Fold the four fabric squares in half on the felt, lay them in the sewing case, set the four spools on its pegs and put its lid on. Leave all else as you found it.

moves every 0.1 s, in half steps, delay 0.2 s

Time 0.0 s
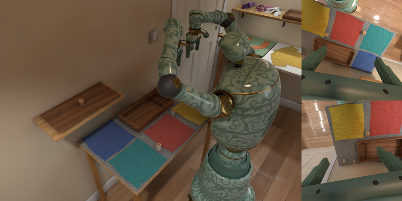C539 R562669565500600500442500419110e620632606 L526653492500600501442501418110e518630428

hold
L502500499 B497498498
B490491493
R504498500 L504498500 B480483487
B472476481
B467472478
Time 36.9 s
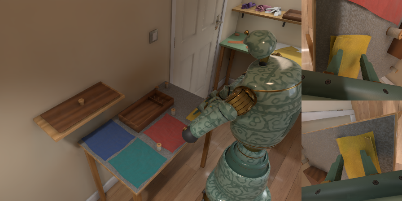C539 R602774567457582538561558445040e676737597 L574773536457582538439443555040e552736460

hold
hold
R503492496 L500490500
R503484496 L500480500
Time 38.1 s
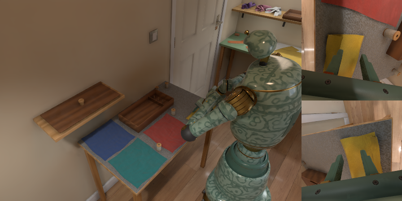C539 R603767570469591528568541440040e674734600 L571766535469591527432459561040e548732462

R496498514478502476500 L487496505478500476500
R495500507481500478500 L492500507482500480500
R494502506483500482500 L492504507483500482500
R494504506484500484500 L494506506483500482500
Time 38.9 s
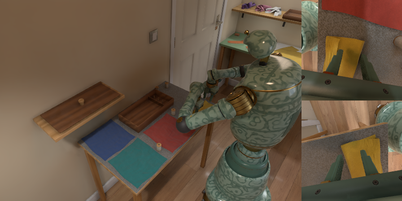C539 R600768574499600501575501433040e665727605 L566767537499600501426498567040e543725470

R502500499500500500500
hold
R500502500 L500502500
R500510500 L498512501
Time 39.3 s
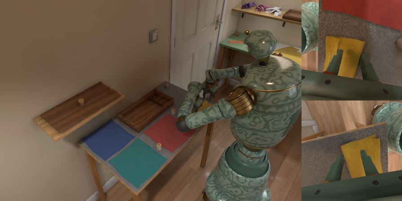C539 R600769574500600500575500434040e665727604 L566767537501600500425500567040e543725470

R502520499 L498522501
R502524499e507522484 L498526501
R500524500 L496526502e517522498
R500526500 L497526504
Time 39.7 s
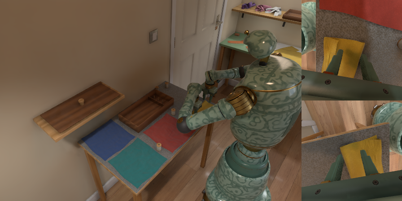C539 R600772574500600500575500433040e666729603 L566771538501600500425501567040e545727469

R500524500 L497524504
R500514500 L498516501
hold
hold
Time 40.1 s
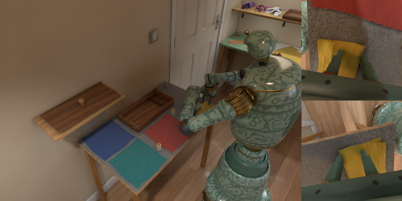C539 R600777574500600500575500433040e667732600 L565776538501600500426500567040e548731469

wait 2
R502502499 L500500500
L500502500
R500502500
hold
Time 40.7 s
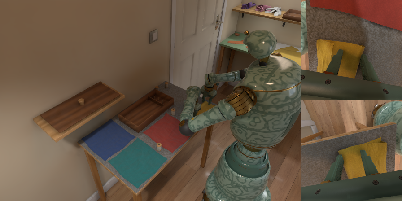C539 R600777574500600500575500433040e667732600 L565776538500600500426500567040e548731469

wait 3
R502500499 L502502499
R502502499
L500502500
R500500500
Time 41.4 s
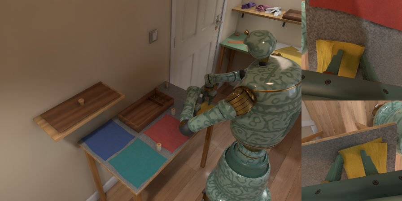C539 R600778574500600500575500433040e667733600 L565777538500600500426500567040e548731468

hold
hold
R500500500 L502500499
R500502500 L502502499
hold
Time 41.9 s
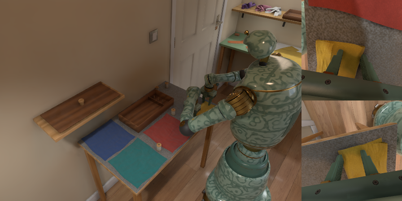C539 R600778575500600500575500433040e667733600 L565777538500600500426500567040e548731468

hold
R500502500 L500500500
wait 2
R500504500 L500502500
hold
L500502500
hold
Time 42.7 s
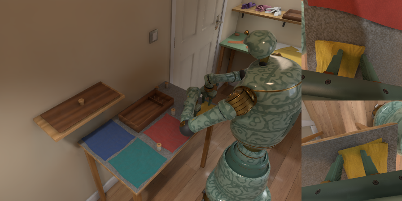C539 R600778574500600500575500433041e667733600 L565778538500600500425500567040e548731468

hold
R498504501500500500495 L498502501498500501495
R497504504500500500490 L497502504498500501490
R496504505 L496502505500500500500
R496504505501500502495 L496502505500500500496
R496504505 L496502505
